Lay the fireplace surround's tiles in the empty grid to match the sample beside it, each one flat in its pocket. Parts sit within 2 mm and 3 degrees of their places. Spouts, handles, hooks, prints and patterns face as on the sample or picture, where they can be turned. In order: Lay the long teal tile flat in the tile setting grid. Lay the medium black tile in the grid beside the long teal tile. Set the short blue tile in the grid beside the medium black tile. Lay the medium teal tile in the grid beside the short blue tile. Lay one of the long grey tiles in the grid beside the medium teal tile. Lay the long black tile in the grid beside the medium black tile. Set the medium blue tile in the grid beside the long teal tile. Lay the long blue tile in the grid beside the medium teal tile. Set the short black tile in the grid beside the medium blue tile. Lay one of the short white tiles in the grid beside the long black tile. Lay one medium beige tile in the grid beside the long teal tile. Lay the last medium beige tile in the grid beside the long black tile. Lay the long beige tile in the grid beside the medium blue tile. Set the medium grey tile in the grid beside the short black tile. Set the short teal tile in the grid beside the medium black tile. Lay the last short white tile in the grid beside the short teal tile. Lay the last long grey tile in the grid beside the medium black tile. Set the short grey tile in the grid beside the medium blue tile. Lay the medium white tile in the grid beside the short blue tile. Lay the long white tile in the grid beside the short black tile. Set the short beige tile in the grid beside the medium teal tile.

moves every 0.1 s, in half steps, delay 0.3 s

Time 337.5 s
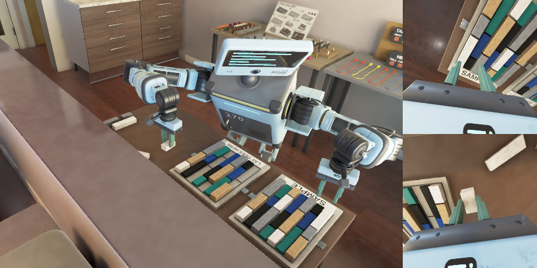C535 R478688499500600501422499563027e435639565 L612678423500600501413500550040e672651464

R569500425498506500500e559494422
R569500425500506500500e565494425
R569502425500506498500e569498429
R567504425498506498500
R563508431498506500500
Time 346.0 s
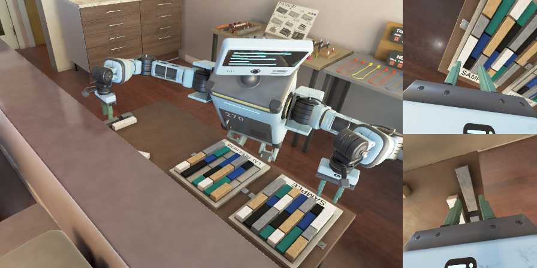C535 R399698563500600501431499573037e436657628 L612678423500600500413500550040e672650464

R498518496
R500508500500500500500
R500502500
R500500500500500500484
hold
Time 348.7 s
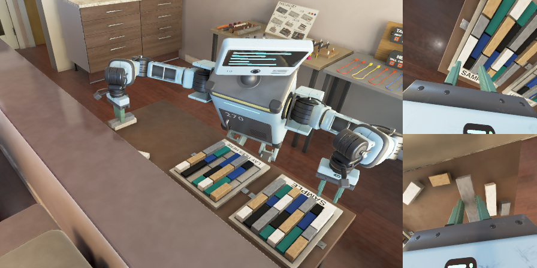C535 R422688541500600501431499572028e432654614 L612678423500600500413500550040e672650464

R588500436
R588500436e500480418
R588498436e504476417
R588498436e508480415
R586498436e514484411
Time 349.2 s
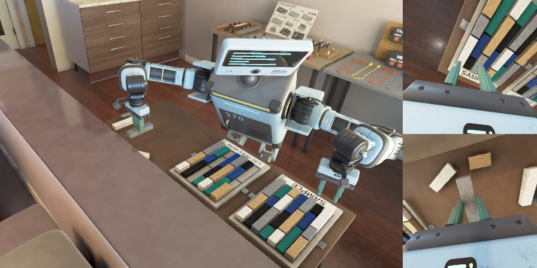C535 R445688524499600501431499572028e429650596 L612678423500600500413500550040e672650464

R588498436e521484406
R588500436e527486406
R588500436e533488407
R586498436e540486411
R586500436e548488410
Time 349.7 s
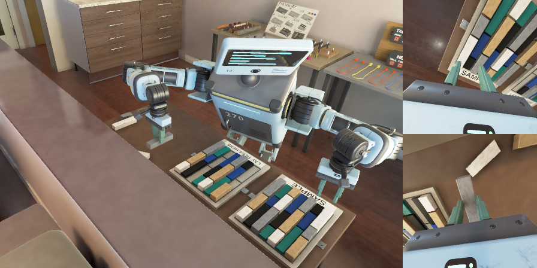C535 R471688504499600501431499572028e434644566 L612678423500600501413500550040e672650464

R586498436e554492412
R586500438e556494420
R582506440e559498426
R569512451e554498440
R550516464
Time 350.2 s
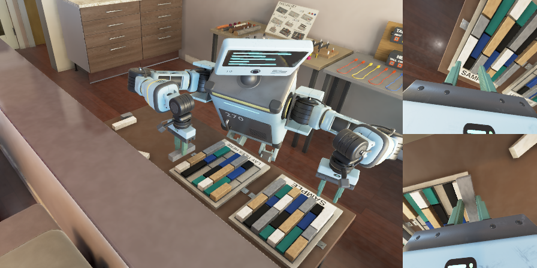C535 R492688488499600501431499572028e444641546 L612678423500600500413500549040e672650464

R527520480
R507520491
R500518500
R498510502
hold
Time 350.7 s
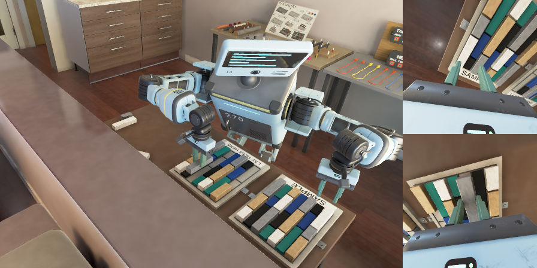C535 R508692476499600501431499572028e457642532 L612678423500600500413499550040e672650464

R500500500
hold
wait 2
R500508500
R502520502
R502524502
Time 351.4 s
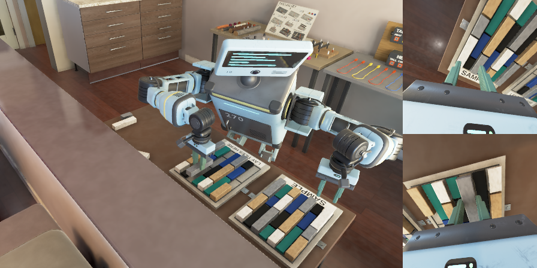C535 R508695476499600500431499572028e456643532 L612678423500600501413500550040e672650464

R500520500
R500516500
R500516500
R500512500
R500508500
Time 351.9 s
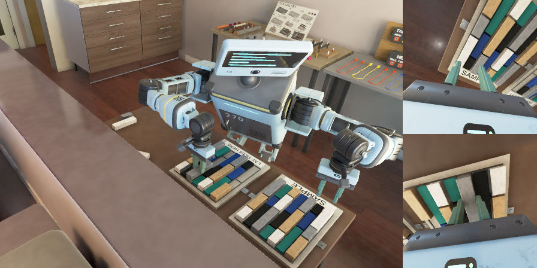C535 R509700476499600500431499572028e456646532 L612678423500600501413500550040e672650464

R500504500
hold
hold
R500504500500500498513
R500502500
R500498500
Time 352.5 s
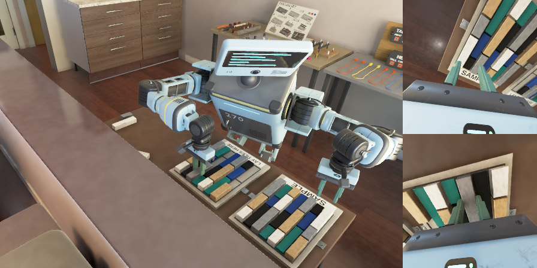C535 R509702476499600500431499572028e456647531 L612678423500600500413500550040e672650464

R500496500500500500500
hold
hold
R500480500
R496462504500500500494
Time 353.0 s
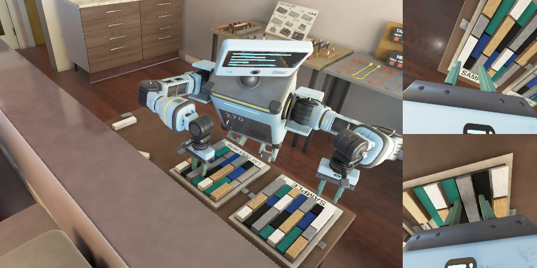C535 R509702476500600500431500572041e456647532 L612678423500600501413500550040e672650464

R478452526
R458456551
R441470568e443482570
R430488579
R428496583500502500500
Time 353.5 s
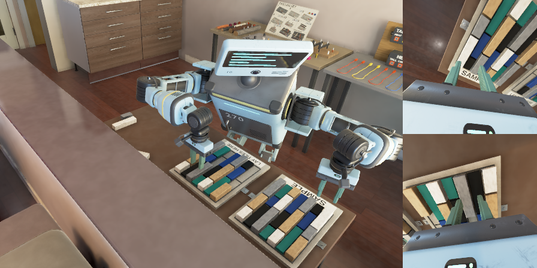C535 R505694480500600500431500572035e454644534 L612678423500600501413499549040e672650464

R428500585
R428500585502502500500
R428500585e459508605
R428500583e468506609
R428498583500502500500
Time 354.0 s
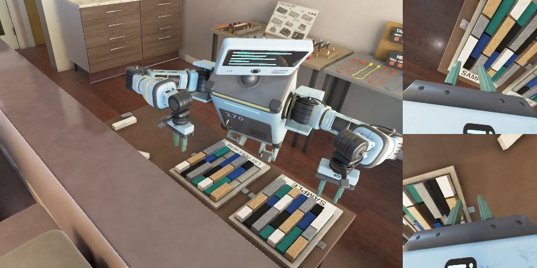C535 R487691502500600499431500573035e438644557 L612678423500600501413499550040e672650464

R428498583
R428502583502502502500
R426500584
R428500583
R426500586500502500500
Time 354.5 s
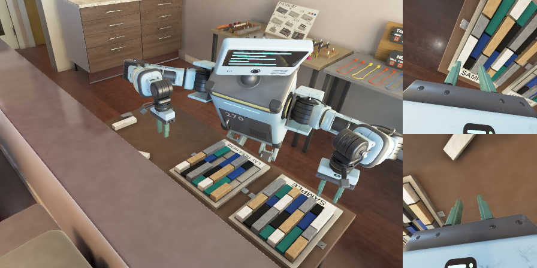C535 R467691525500600500432500574035e429647588 L612678423500600501413499550040e672650464

R428500583
R426498584
R428500583502502502500
R428500583
R428500585e541524571 Le500500498
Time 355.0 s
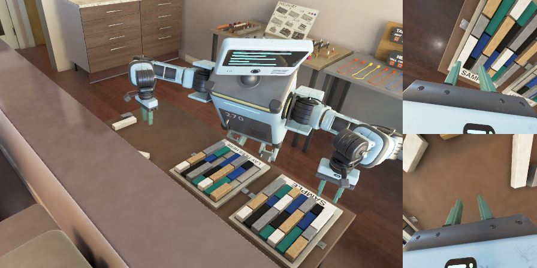C535 R448691548500600500433500575035e433654619 L612678423500600501413499550040e672650464

R428502585500502500500e541524565
R430506579e538520553
R443510566e531514540
R456516551502500502500e524506530
R472518532e515498519
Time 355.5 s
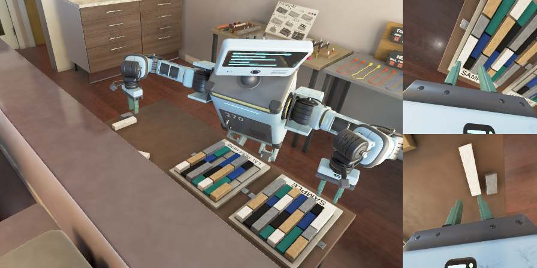C535 R428692571501600500435501576035e444660641 L612678423500600501413499550040e672650464

R485520517e511494511
R494516506
R498510500
R500506498
hold
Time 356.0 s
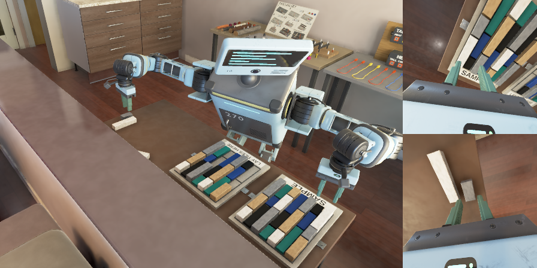C535 R420696581500600501435500576035e450662648 L612678423500600500413499549040e672649464

hold
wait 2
R498510496
R493524490
R493532490500502500500
R493534492
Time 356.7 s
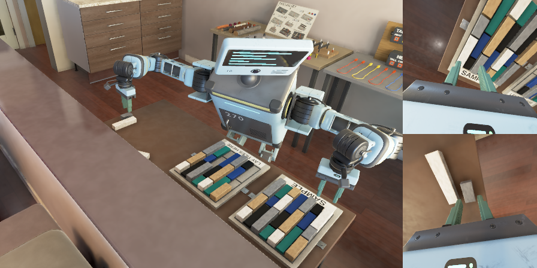C535 R419697581500600500435500576035e450661648 L612678423500600501413500550040e672649464

R496526496
R498516498
R500508500
hold
hold
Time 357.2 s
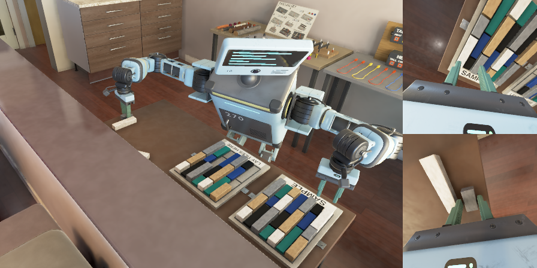C535 R418704579500600501435500576035e450661648 L612678423500600500413500550040e672649464

R500500500500500500486
hold
hold
hold
R500500500500500500492
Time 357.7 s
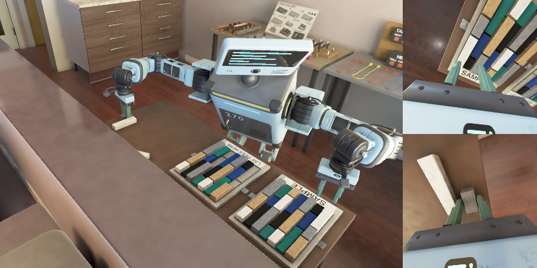C535 R418706579500600500435500576028e450661648 L612678423500600500413500550040e672649464

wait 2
R500480500
R502458498
R515436487
R530426472e476500474
R553440450
R569462435500498498500
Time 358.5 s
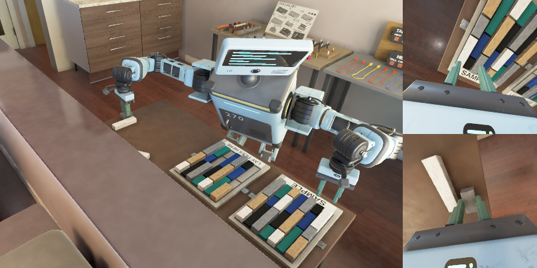C535 R418701579500600500435500576027e449660647 L612678423500600500413500550040e672649464

R581484426
R583496424
R583500424
R583500424
R583502424498498498500
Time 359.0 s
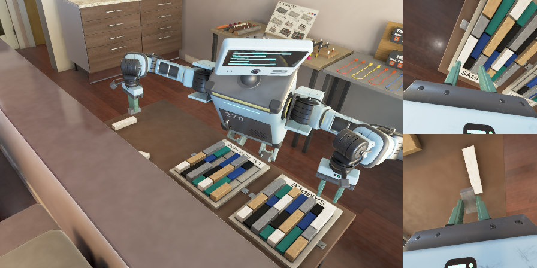C535 R433688565500600501435499576027e441658637 L612678423500600500413500550040e672650464

R583502424e469478406 Le500500502
R585500424500498498500e474474396
R585498424e480476387
R583500426e490476384
R583500424500498500500
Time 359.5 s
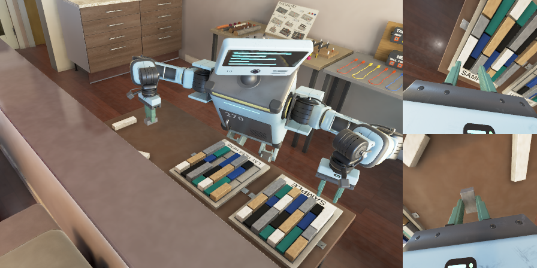C535 R455688545500600500434500575027e432653615 L612678423500600500413500550040e672650464

R583500424
R583500426
R583500424498498498500e528478388
R581500424
R581500426
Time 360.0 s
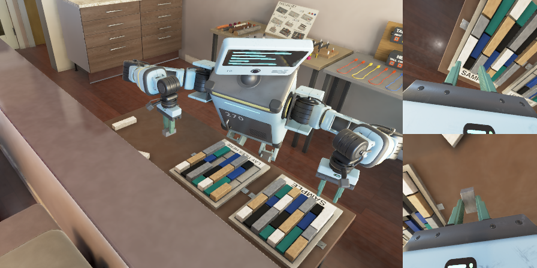C535 R478688524499600501433499574027e430647582 L612678423500600500413500549040e672650464

R583500426500498500500
R581500426
R581500424e566486411
R581500426
R581498426498498500500
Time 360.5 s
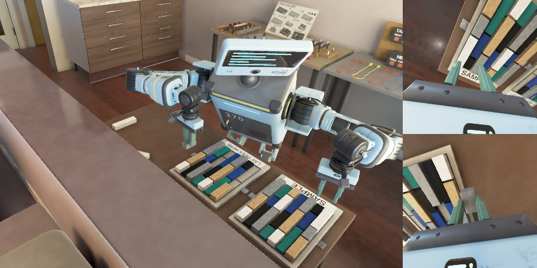C535 R502688501500600501432499573027e445643545 L612678423500600500413500550040e672650464

R581500424
R581500424
R581502424498498500500
R577504426e589498451
R566512439e579498462
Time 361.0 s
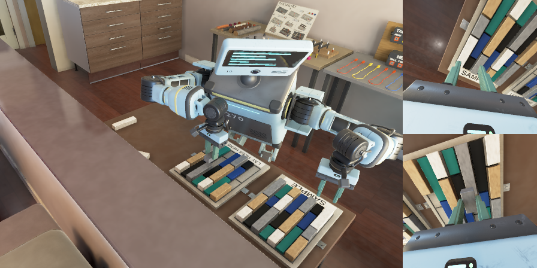C535 R522688483499600501431499573027e462641528 L612678423500600500413500550040e672650464

R549516454e558510474
R524520472e531514486
R507522487
R500518498
R500512500
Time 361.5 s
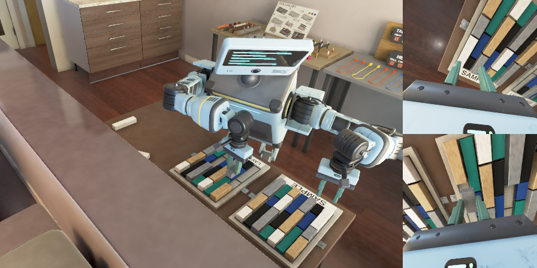C535 R542691465499600501431499572027e484642515 L612678423500600500413500549040e672650464

hold
hold
hold
hold
hold
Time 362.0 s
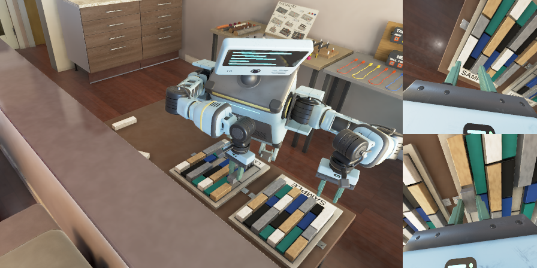C535 R543695464499600500431499572027e486644514 L612678423500600500413500550040e672650464

hold
R500510500
R500520500
R500524500
R502520500
R502518500
R500516500
R500512500
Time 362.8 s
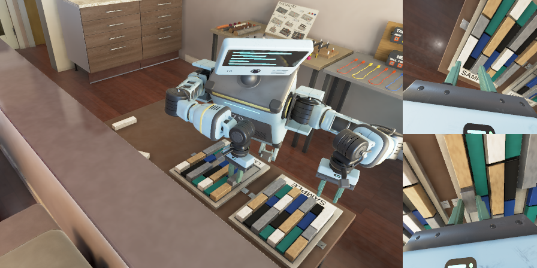C535 R543699464499600500431499572027e485646514 L612678423500600501413500550040e672650464

R500510500
hold
hold
hold
R500504500500500500513
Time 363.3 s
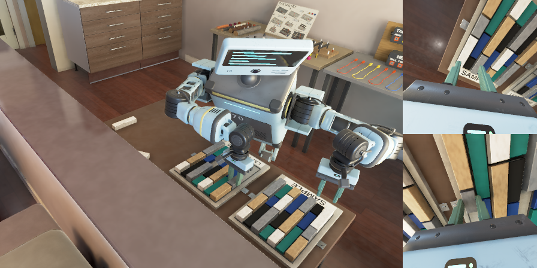C535 R543702464499600500431499572027e485648514 L612678423500600500413500550040e672650464

R500502500
R500498500
hold
hold
R500498500
hold
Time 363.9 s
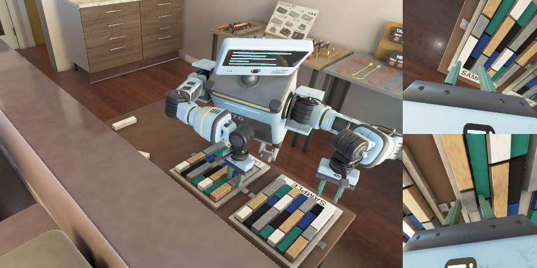C535 R543702464499600500431499572040e485648514 L612678423500600501413500550040e672650464

hold
R500482500
R494462502500500500506
R467452512500504500500
R436456525500510500500
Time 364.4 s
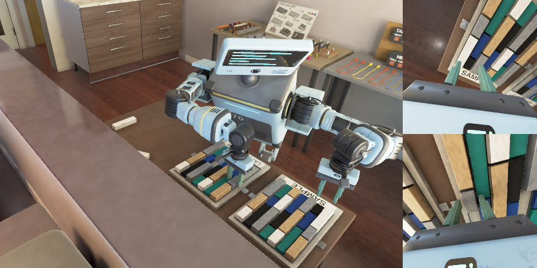C535 R543701464499600500431499572040e485648514 L612678423500600501413500550040e672650464

R412472534500522500500
R401490541502532500500
R397498544502536500500e412496558
R397500542502538500500e416496562
R395500542500538500500e421498568
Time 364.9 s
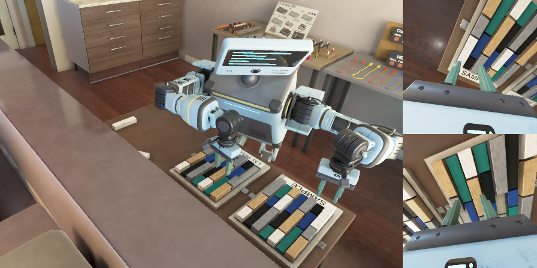C535 R528691470499600500440500580046e474643520 L612678423500600501413499550040e672650464

R395500542500538500500e427498571
R397500542502538500500
R399500541502538500500
R395502544500538500500
R395500542500536502500
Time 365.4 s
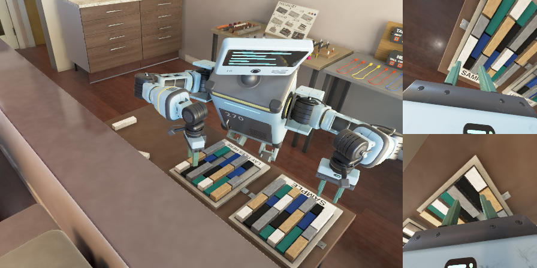C535 R500691481500600500472500596046e451642537 L612678423500600500413499550040e672650464

R397500542502538502500
R397500542502538500500e467500575
R395502542500536500500
R401502541500532500500
R416510534500522502500
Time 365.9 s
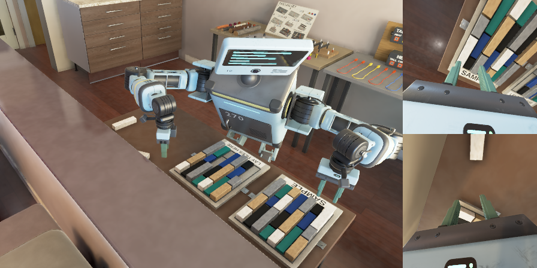C535 R471691493500600501507499600046e437644558 L612678423500600501413499550040e672650464

R436514525500512502500
R457518517
R479518510
R492516503
R498512500
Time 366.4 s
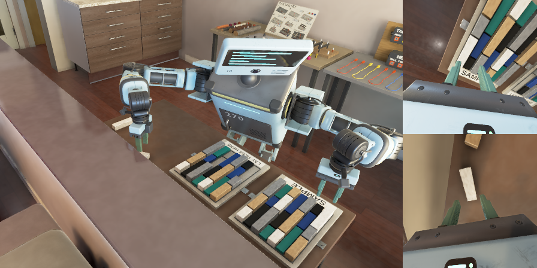C535 R449694502500600500529500596046e431647575 L612678423500600500413499550040e672650464

hold
hold
hold
hold
hold
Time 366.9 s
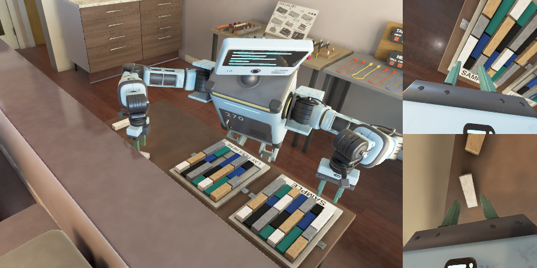C535 R447697503500600500528500596046e430649577 L612678423500600501413500550040e672650464

R496512502
R490524505500502500500
R488532505
R490532505
R494526502
R498518500
R500508500
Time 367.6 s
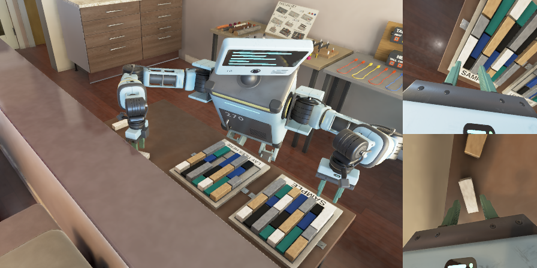C535 R445702504500600501529500596046e430651578 L612678423500600500413500550040e672650464

hold
R500500500500500500475
R500500500
hold
hold
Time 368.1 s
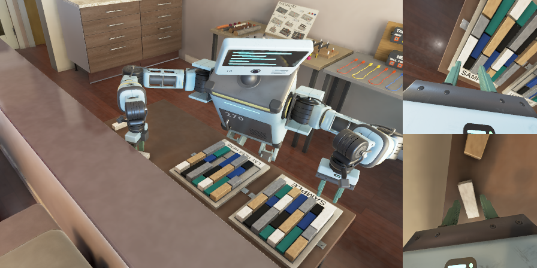C535 R445705504500600501529499596044e430652579 L612678423500600500413500550040e672650464

hold
R500500500500500500493
R500500500500500500504
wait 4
R500482500e500486502
R504460500500498500500
R520434497500494500500
R538424495500488500500
R564440493500476500500
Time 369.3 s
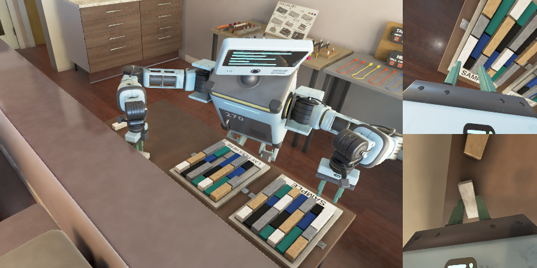C535 R445704504500600501529499596028e430651579 L612678423500600501413500550040e672650464

R584464492500468500500
R596484491500464500500e513480459
R596494491500462498500
R596498491500462498500
R596502491500462500500
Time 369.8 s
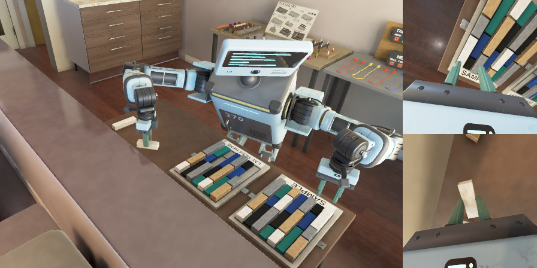C535 R458689503500600500513500599028e432645574 L612678423500600500413500550040e672650464

R596500491500462500500
R594500491500462498500e530490440
R596500491500462498500e534486439
R596498491500464500500e539488435
R594498491500464500500e542490437
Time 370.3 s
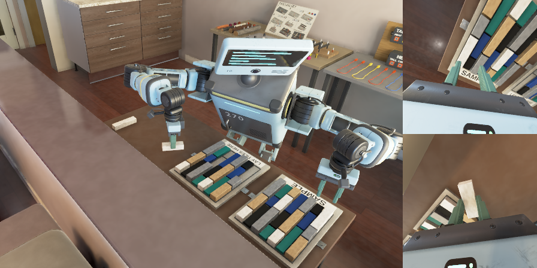C535 R484688500499600500477500597028e437643560 L612678423500600501413500550040e672650464

R594498491500462500500e548490436
R596502491500464500500e553496434
R594506491500468498500e558496438
R582510492500478498500
R562518494500488500500
